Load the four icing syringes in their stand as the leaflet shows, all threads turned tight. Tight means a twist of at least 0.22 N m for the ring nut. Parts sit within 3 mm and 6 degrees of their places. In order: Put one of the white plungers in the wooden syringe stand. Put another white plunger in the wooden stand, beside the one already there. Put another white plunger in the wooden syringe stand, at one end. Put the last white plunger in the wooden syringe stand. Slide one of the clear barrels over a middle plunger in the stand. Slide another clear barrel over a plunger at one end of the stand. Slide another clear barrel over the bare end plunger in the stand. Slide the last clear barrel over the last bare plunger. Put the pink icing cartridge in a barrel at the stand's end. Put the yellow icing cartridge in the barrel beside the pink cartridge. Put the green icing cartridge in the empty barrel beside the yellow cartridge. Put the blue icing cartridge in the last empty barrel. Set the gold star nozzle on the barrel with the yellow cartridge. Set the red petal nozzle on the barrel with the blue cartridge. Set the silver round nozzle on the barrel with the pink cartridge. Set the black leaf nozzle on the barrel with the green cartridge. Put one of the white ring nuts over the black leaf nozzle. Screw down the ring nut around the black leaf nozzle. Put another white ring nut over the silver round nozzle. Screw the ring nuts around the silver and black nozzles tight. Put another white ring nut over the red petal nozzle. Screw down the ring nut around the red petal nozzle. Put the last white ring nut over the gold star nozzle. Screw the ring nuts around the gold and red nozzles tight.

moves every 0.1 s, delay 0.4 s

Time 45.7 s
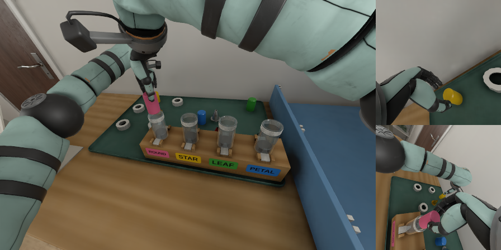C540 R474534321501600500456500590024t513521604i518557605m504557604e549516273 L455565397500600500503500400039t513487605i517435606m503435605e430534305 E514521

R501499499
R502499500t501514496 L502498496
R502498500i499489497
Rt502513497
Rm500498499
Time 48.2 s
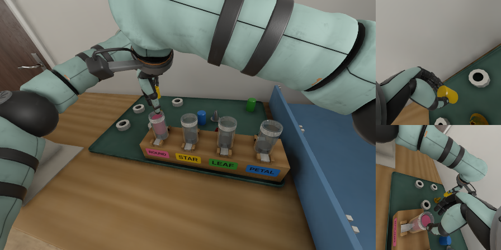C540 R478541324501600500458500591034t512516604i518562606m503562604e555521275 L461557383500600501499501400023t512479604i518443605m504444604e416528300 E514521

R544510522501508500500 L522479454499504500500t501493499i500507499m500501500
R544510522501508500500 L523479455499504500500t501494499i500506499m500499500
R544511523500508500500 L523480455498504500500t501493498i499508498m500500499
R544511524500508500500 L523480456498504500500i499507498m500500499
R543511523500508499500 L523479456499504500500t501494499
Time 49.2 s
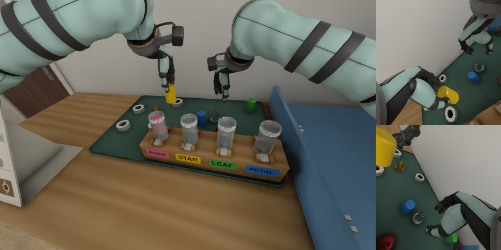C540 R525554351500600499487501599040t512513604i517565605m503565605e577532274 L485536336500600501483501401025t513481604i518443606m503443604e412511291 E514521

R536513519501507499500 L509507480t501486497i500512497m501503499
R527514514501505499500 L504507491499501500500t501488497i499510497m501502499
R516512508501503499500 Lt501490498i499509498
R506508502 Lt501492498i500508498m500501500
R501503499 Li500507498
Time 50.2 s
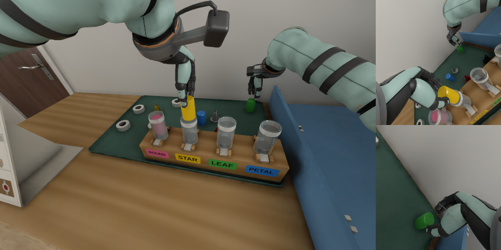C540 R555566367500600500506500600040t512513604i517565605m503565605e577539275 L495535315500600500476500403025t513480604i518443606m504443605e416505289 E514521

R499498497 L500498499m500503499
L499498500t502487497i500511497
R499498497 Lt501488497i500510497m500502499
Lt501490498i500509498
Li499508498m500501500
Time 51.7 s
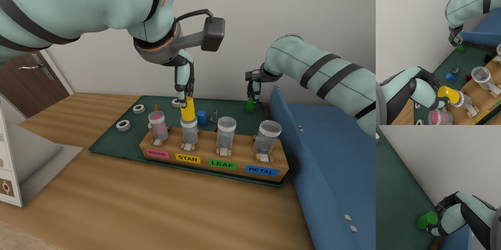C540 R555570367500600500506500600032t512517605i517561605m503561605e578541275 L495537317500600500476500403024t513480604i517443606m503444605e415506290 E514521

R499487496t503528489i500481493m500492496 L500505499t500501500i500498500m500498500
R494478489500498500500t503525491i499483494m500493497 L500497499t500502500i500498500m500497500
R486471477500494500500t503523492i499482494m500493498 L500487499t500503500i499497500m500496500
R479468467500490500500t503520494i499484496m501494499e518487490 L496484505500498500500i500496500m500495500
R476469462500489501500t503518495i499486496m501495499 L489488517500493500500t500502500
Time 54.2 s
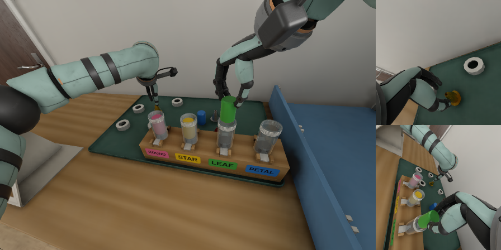C540 R517534310500600500449500586024t513520604i518558606m503555605e591520263 L460567373500600500544500410035t513485605i518437606m503437605e415526299 E514521

Rt501505499
Rt501504499i500496499m499500500
R501498499t500503499
Ri500497499
Rt501506499i500496499m501500500
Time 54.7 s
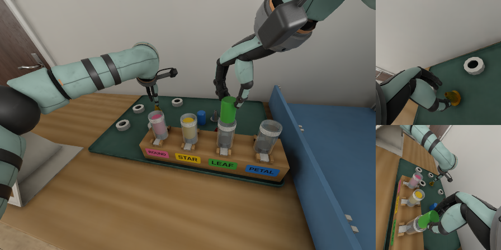C540 R517534310500600500449500586025t513520605i518558606m504556605e591520263 L460567373500600500544500410035t513485605i518436606m503437605e415526299 E514521

Rt501510498i500494498m501498499
R500499499t501513497i500491498m501497499
R500500500t501513497
R501501500i499490498m500497499
R501504500
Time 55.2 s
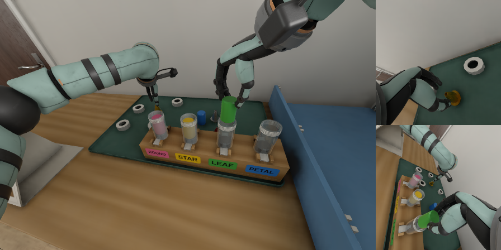C540 R517534311500600500449500586025t513520604i518558605m504556605e591520263 L460567373500600500544500410035t513485605i518436606m503437605e415526299 E514521

R501507499t502511498i499491498
R501512499i499492498
R500517499t502508498i500494498m500498499
R500518498t500503500i500498500m500499500
R500516498t499500500i500501500m500501500
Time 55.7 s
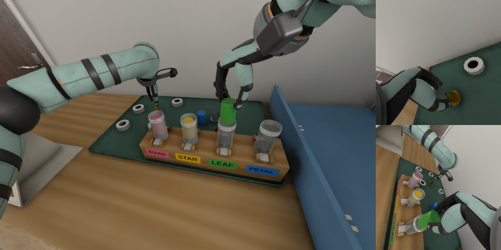C540 R517537311500600500449500586024t512520604i518558606m504556605e592522264 L460567373500600500544500410035t513485605i518436606m503437605e415526299 E514521

R501509499t499499500i500501500m500502500
R500501499t500499500i500502500m500502500
R500491499t500498500i500502500m500503500
R500484501i500501500m500502500
R496485513t500494500i500506500m500507500
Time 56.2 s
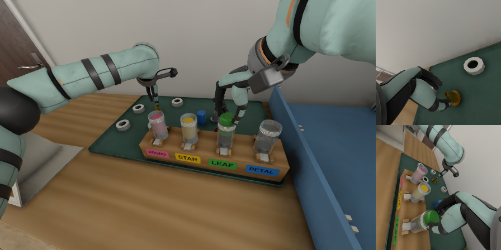C540 R517546311500600500449500586027t512519605i518559606m503557605e594527264 L460567373500600500544500410035t513485605i518437606m503437605e415526299 E514521

R491491528500501500500t500496500i500505500
R489504538500503500500
R488516541501503500500
R488524540501503500500
R488527539501503500500
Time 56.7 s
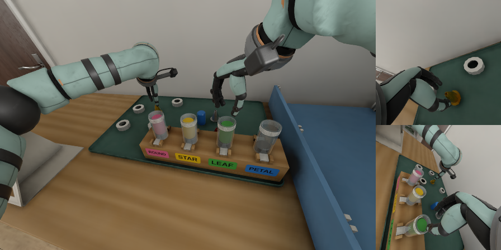C540 R515541320500600499450501586038t512514605i518565606m503564605e588525267 L460567373500600500544500410035t513485605i518436606m503437605e415526299 E514521

R488527539502502501500
R489528538502502501500
R491527531502502500500
R494525522502502500500
R497518512
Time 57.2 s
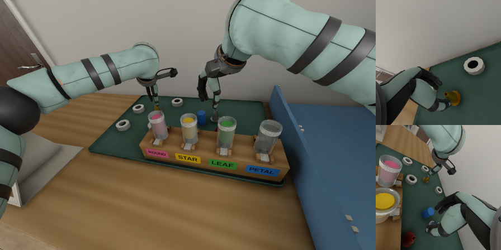C540 R508553340500600499453501588039t512514605i518566606m503565605e573533275 L460567373500600500544500410035t513485605i518437606m503437605e415526299 E514521

R499511504501501500500
R501505500
hold
hold
R500499499 L500499498
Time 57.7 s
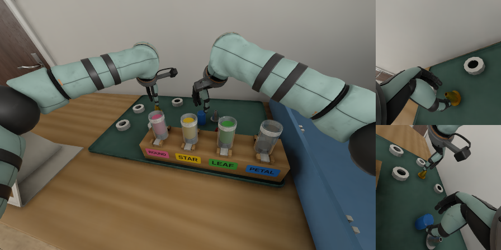C540 R505565351500600499456501590039t512514605i518566606m503565605e565540278 L460567373500600500544500410035t513485605i518436606m503437605e415526299 E514521

R500500499 L501500499
R501500498e496500498 L501500499e507497501
Re494495495 Le507492499
Re493491493 Le508490498
Re491492493 Le509492499
Re491491493 Le509492498
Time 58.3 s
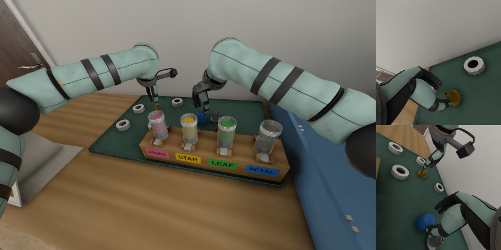C540 R505567352500600500456500590039t512514605i518566606m503565605e565540278 L460568373500600500544500410035t513485605i518436606m503437605e416526299 E514521

R501500499e491491493 L501499499e509492498
R501499499e491493494 Le508494499
R501497499e493494496 L501497498
Re495497498
L500498499
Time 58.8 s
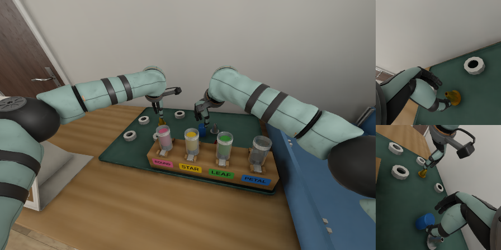C537 R508580360500600500456500590039t512514605i518566606m503565605e564548282 L463582381500600500543500410035t513485605i518436606m503437605e420533305 E514521

hold
hold
hold
hold
R501502497 L501503497500500501500
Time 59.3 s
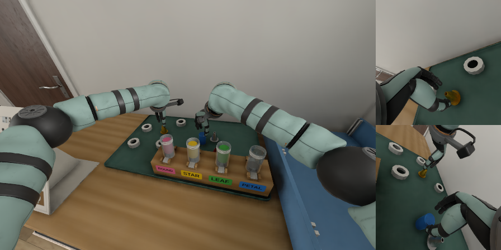C535 R509585363500600500456500590039t512514605i518566606m503565605e563551283 L464587384500600500543500410035t513485605i518436606m503437605e422537308 E514521

R501507496501500500500t501505500i500496500m500498501 L501510497
R501508497t501507500i500494500m500495501 L501515498
R501506498i500493500m500495500 L501517498t500496500i500504500m500502501
R500503498t500505500i500494500m500494500 L500514498t500494500i500507500m500504501
Rt500505499i500495499m500498499 L500510498m500505500
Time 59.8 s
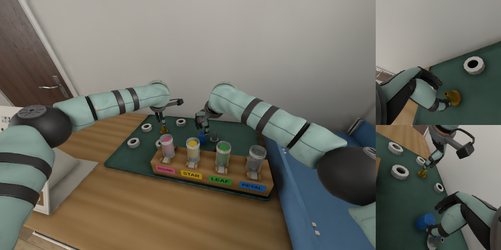C535 R509586362500600500456500590039t512514605i518566606m503565605e564552283 L464588384500600500543500410035t513485605i518436606m503437605e422538308 E514521

Rt501514496i500490497m500496498 L500504499t500495500i500506500m500506500
R501497498t502523492i499485495m500494497 Lt500495500m500506500
R502489497t502520494i499486496 Lt500491498i500508498m500504499
R505480493500499500500i499485496m500494499 L501496498t502479493i499515495m501506497
R512471482500495500500 L502489496t502477491i499517493m501506496
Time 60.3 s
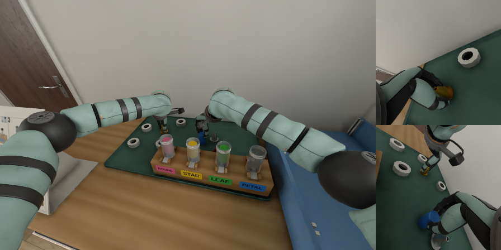C535 R509589362500600501456500590025t513521604i518559606m503558605e564554283 L464597384500600500543500410024t513479605i518443606m503442605e422541308 E514521

R520465471500492500500t503517495i499486496m501496499 L504481493500501500500t502482494i499514495m500504498
R525464465500491500500t502515496i499488497 L511473482500504500500t502483495m500505499
R526465462500491500500t502512497i499490498m500498499 L518469471500507500500t502485495i500514496m500504499
R526466461499490500500t501511497i500491498 L521469464500509500500i500513496
R526466462498490500500t501510498i500492498 L523471461500510500500t502486496i500512497m500503499
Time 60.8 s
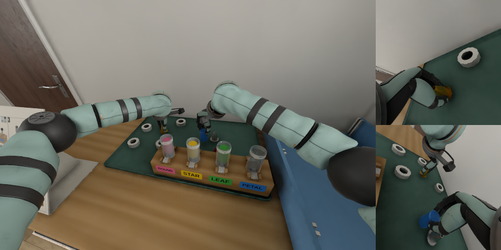C535 R512580357500600501452499588023t512522604i518558606m503557605e574549281 L464594383500600500543500410018t513476604i517445605m504446604e421539308 E514521

R526466462499490500500t501509498m500498500 L524471460499510500500t501488497i499510497m500502499
R526466462499490500500t501508498 L524471461499510500500t501489497
R527467462499489500500m501499500e514493491 L524471460499510500500t501491498i499509498m500501500e503480494
R526471463499490500500i499493498e524488479 L524471460499510500500i499508498
R524486465499491500500 L524472460499510500500t502492498
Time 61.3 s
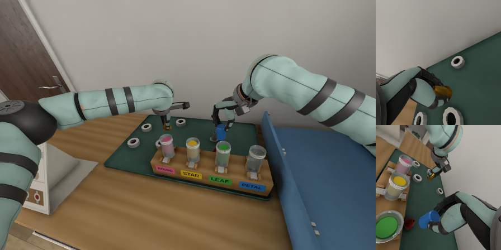C535 R526562338500600501438499578024t513522604i518559606m503557605e594543272 L474579367500600501529501404018t513476604i518445606m503446605e416529304 E514521

R521500469499492500500t502511498i499492498m500498499 L525472460499510501500i499507498
R513507481499494500500t502513497i500491498m500497499 L525473460499510500500t502494499m501500500
R506508492t502514497i500490498 L524477461499510500500t501494499i500506498
L520489465499509500500
R499500499499500500500t501513497 L517502471499508500500
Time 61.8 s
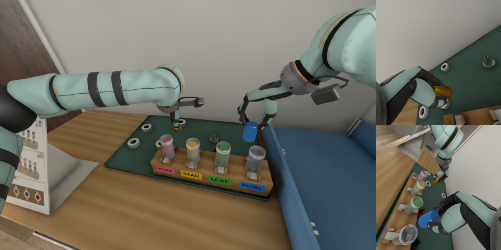C535 R539551319500600502425499566025t513521604i518559605m504558605e608540260 L487565346500600501511501401019t513477604i518445606m503446605e417519301 E514521

Rt501511497i499491498 L510507482t501492498
Rt501509498i499492498m500498499 L504507492500502500500i499507498
Rt501508498i499493498 L501504497t501491498m500501500
Rt501507498m500499499 Lt501491498i499508498
Lt501490498
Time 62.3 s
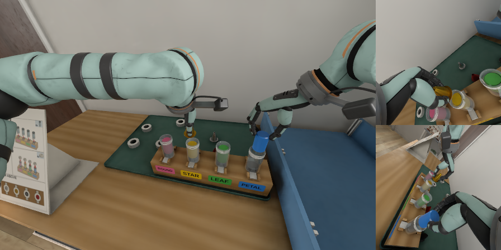C535 R541554315500600501422500563024t513522604i518559606m504557605e610541258 L498560328499600500494500400020t513478605i518445606m504446605e422514300 E514521

Rt501510497i500492498
Rt502515496i499489497m500497499 Lt501491498i500508498
R500500500t502519494i499487496m500495499 Lt501492498
R500501500t502520494i499485496 Lt500494498i500507498
R500504500 Lt500495499i500506499m499500500
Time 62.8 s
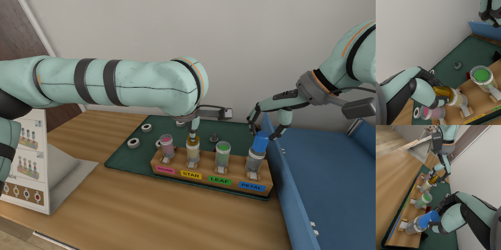C535 R541554315500600500422500563025t513521604i518559605m503557604e610541258 L499561327499600500493500400019t514477605i517445606m504445605e422514300 E514521

R500507499i500486496
R499512499t502518495i500487497 Lt501493499
R499517499t501512497i499491498m500497499 Lm500501499
R500519499t500504499i499497499m500499499 Lt501495498i499505498
R500517499t500499500i499500500m500501500 Lt501496499m501500500
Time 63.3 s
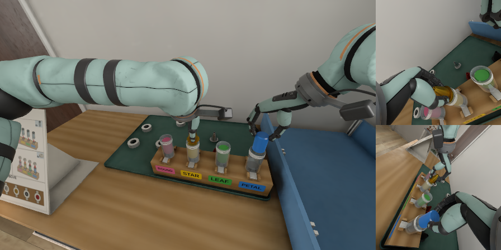C535 R541556316500600500422500563023t513522604i518558605m503557605e610543258 L499561327499600500493500400020t513478605i518445606m503445605e422514300 E514521

R499509499t500499500i500501500m500501500 Lt501497499i499504498
R499500498t500498500i500502500m500502500 Lt501494499i500505499
R499491499t500498500i500502500m500503500 Lt501489497i500508498m500502499
R498485501500498500500t500496500i500504500m500504500 Lt502484496i500511497m500504499
R490485509500491500500i500502500 Lt502485496
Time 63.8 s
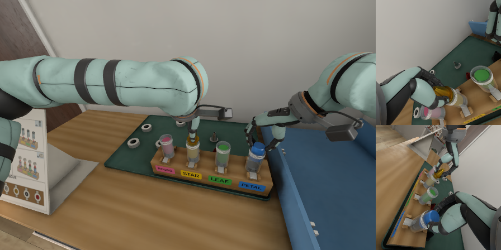C535 R541565316500600500422500563026t513520604i518560606m503558605e611548257 L499561327499600500493500400020t513478604i518445606m503445605e422514300 E514521

R482490520500483500500 Lt502487497m500503499
R477503526500477500500 Lt501489497i499510497
R475517528500475500500m500501500 Lt501490498i499509498m500502499
R475526528501476500500 Lt501491498i499508498
R476531526501477500500 Lt501492498m500501499
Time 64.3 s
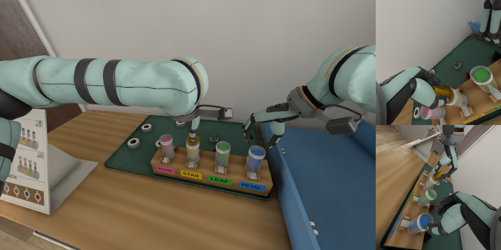C535 R539560319500600500416500555034t513516604i518563606m503562605e605546264 L499561327499600500493500400018t514476604i518445606m504446605e422514300 E514521

R478533524501478500500 Lt501493498i499507498m500501500
R479532523502480500500 Lt501494499i500506499
R483530518502484499500 Lm500501500
R489526512501489499500
R495517505501494500500 Lt500495499i499505498m500500499
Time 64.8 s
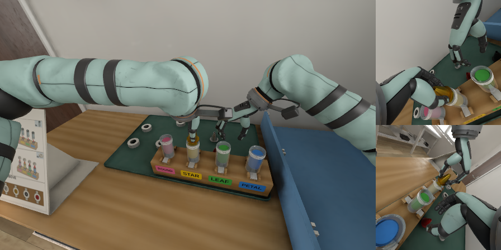C535 R526572334499600499401500512035t513516604i518563606m503563605e583555278 L499561327499600500493500400019t513477605i518445606m504446605e422514300 E514521

R498509501 Lt500496499i499504498
R500503499 Lm500499500
R500500498501500499500 Lt500495499
Lt501491498i500507499m500501500
R500498499500500500500 Lt502487496i500509497m500503499
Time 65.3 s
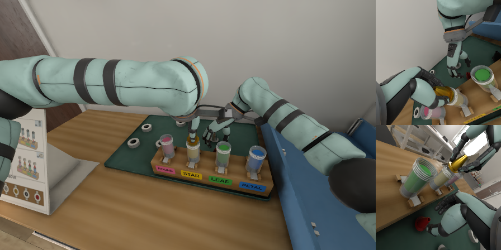C535 R519586342499600500401499490035t513516604i518563606m503563605e570558282 L499561327499600500493500400020t513478605i518446606m504446605e422514300 E514521

Lt502486496i500510497
Lt501488497m500503499
R501499497 Lt501489497
R501504497
R501511497
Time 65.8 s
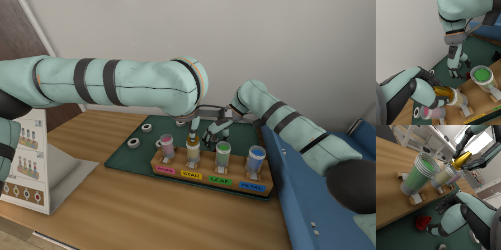C535 R519587343500600500401500490035t513516604i518563606m503563605e569558282 L499561327499600500493500400018t513477604i518446605m504446605e422514300 E514521

R501516497
R501518498t500503500i500496499m500498500
R500515498t500505500i500494499m500496500
R500511498i500495500
R500505498t500504500i500496500m500496500
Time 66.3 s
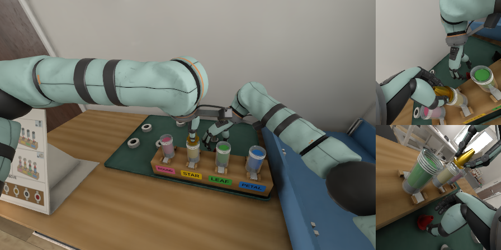C535 R519591342500600500401500490035t513516604i518563606m503563605e570561281 L499561327499600500493500400018t513477604i518446605m503446605e422514300 E514521

Rt500504500i500496500m500496500
Rt500504500m500496500 L500499499
R501497498t499500500i500500501m500501500 L500501499
R501490498t501512497i500493498m501498499 L500503499
R502479497500501500500t502523492i499485495m501494498 L500504499t501492498i499507498m500502499
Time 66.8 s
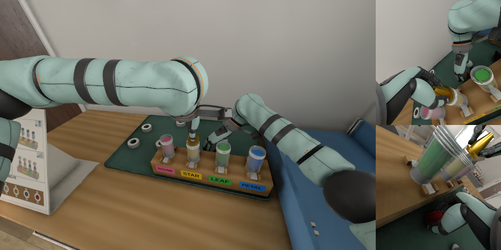C535 R519597342500600500401500490025t513521604i518557605m503559605e570564281 L499561327499600500493500400018t513477604i518446605m503446605e422514300 E514521

R504465493500504500500t503527489i499482493m501492497 L500503499t500497500i500502500m500501500
R507453489500507500500t503523491 L500502498t500501500i500499500m500499500
R512451484500511500500t504524491i499481493m500492498 Lt500501500i500499500m500498500
R517454479500514500500t504523491 L500498498t500502500i500498500m500498500
R522458474500518501500t504521492i500483494m500493498 L501490499t500502500i500498500m500497500
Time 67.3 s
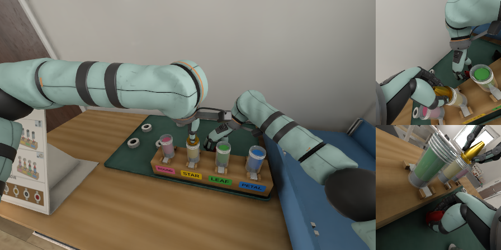C535 R520591341500600500400500491018t512525604i518555605m504555604e573561281 L499563327499600500493500400019t513477604i518446606m503446605e422515300 E514521

R525461469499522501500t503519493i501486495m500495498 L501480500500499500500m500498500
R526465467499524501500t502515495i500488497m500497499 L504470505500496500500t500505500i500493500m500494500
R526470468499523501500t501513496i499490497 L508466511500493500500
R524486471499521500500t501511497i499491497m500498499 L513485520500487500500i500495500
R520501475499518500500t501509497i500492497 L518509529500483500500
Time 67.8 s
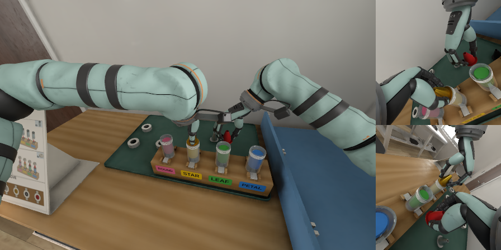C535 R528567331500600501402500518018t513525604i517555605m503554605e593551273 L499561327499600500493500400024t513480605i518443606m503443605e422514299 E514521

R512508485499511501500t501509498i500492498 L520525534501480500500
R505508494499505500500t501510497i499491497 L521532535501479500500
R501504498t502516495i499488496m500497499 L520534535501479500500
Rt502517495i499487496m500496499 L519535534502479499500
Rt502518494 L520534534502479499500m500499501
